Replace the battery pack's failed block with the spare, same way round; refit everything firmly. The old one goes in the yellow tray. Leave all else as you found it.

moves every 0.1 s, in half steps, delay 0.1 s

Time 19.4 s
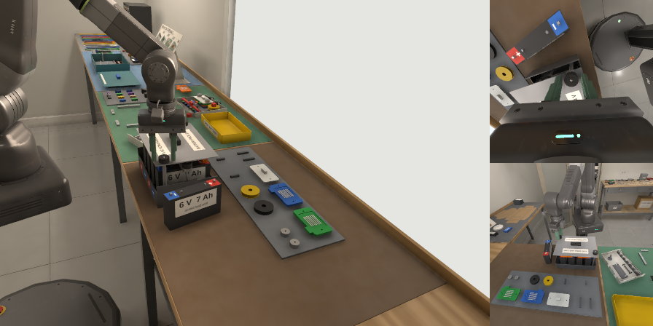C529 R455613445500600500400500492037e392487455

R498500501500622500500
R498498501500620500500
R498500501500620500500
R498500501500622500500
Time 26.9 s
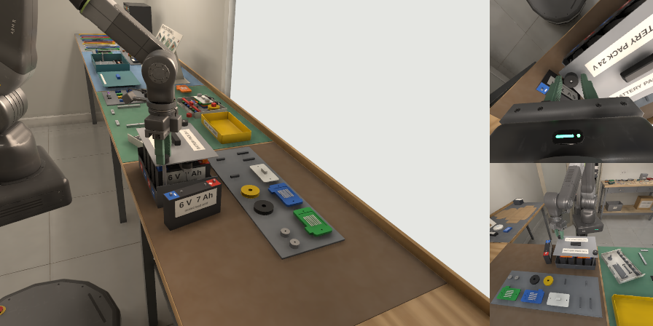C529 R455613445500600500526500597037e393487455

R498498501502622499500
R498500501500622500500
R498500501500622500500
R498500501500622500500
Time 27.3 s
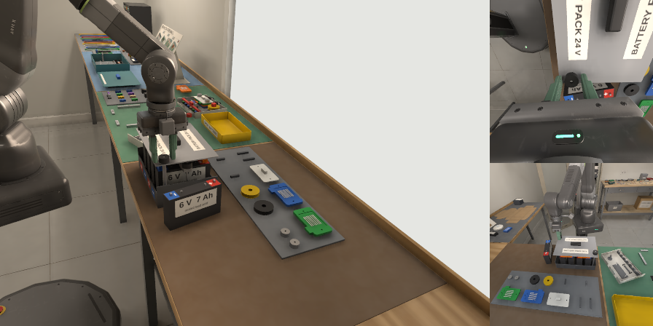C529 R455613445500600500591500541037e393487455

R498500501500614500463
R498498501499572498500
hold
hold
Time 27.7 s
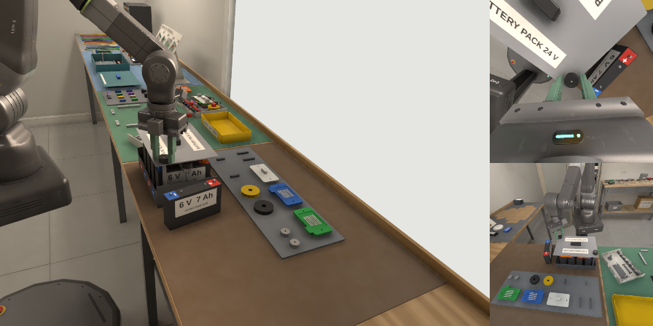C529 R455614445500600500594500467027e393487455

R496498501500492500500
R496496501500450500500
R496496499500404500500
R496494499500382500500
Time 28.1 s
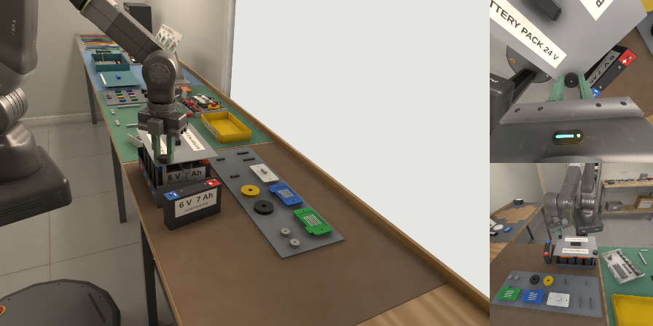C529 R455614445500600500598500480026e393487455

R496494501500380500500
R496492501500378500500
R498492501500378500500
R498492501500378500500
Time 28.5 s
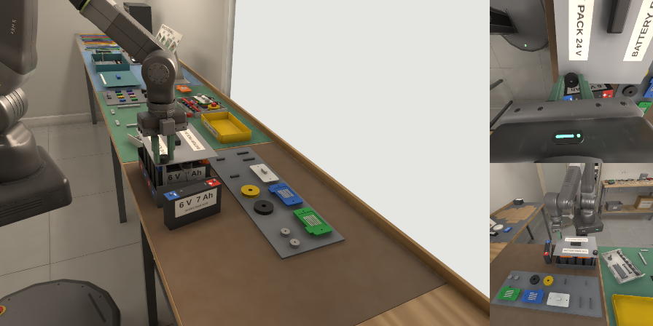C529 R455614445500600500578500562026e392487455

R498492501500378500500
R498492501500378500500
R498492501500380500500
R498492501498380501500
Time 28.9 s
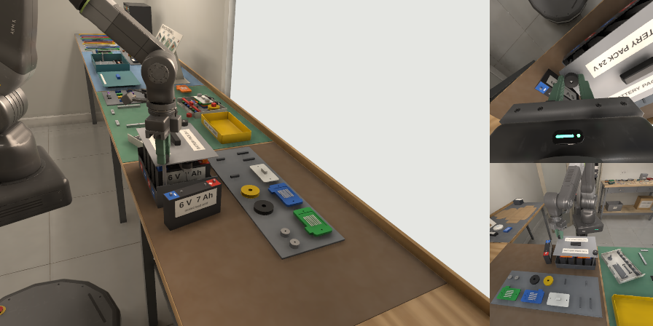C529 R455614445500600500500500600026e392487455

R498492501498378501500
R498492501500378500500
R496492501499378498500
R496492501499378498500
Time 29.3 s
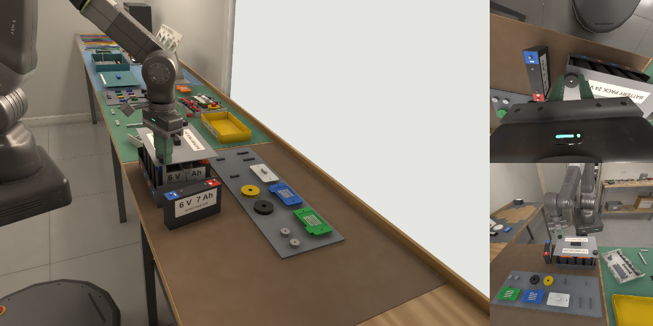C529 R455613444500600500422500562026e393487455

R496492501500378500500
R496492501500378500500
R496492501500378500500
R496492501500378500500
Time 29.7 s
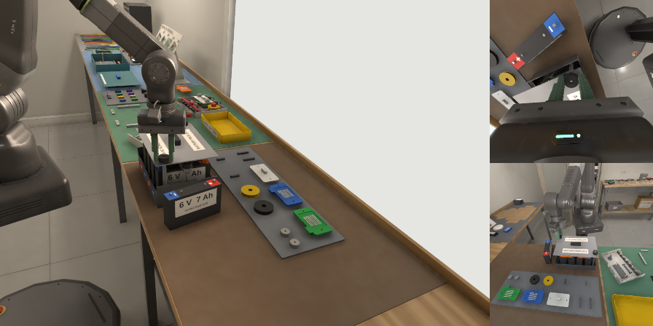C529 R455613444500600500403500478026e392487455

R496492501500378500500
R496492501500378500500
R496492501500388500500
R496492501500428500500
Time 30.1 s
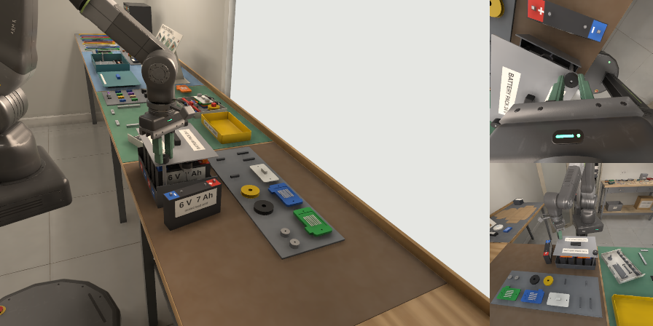C529 R455613445500600500457500410026e392487455

hold
hold
hold
R496494501500500500510
hold
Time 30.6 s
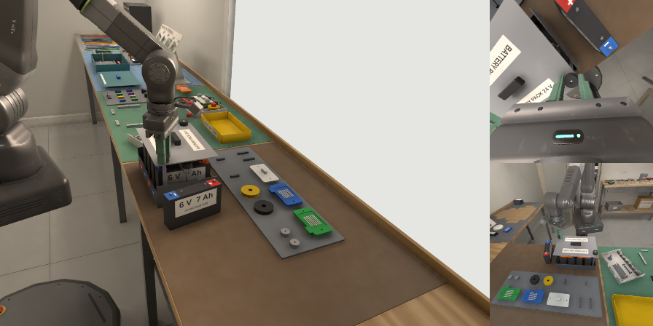C529 R455613445500600500488500401026e392487455

hold
hold
R496498499500528500500
R497500499500576500500
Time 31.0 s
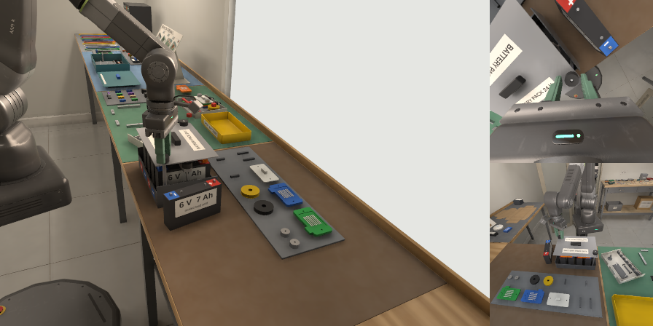C529 R455613445500600500486500401036e392487455

R498500501500610500500
R498500501500620500500
R496500501500620500500
R498500501500622500500
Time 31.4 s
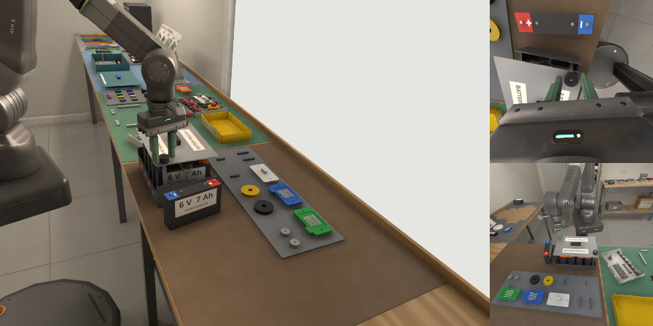C529 R455613445500600500420500440036e392487455

R498498501500622500500
R498498501500622500500
R498500501500622500500
R498500501500620500500
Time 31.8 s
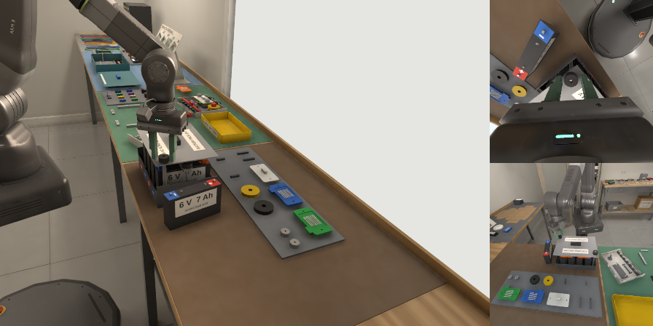C529 R455613445500600500403500526036e392487455

R498500501500620500500
R498498501500622500500
R498500501500622500500
R498500501500622500500
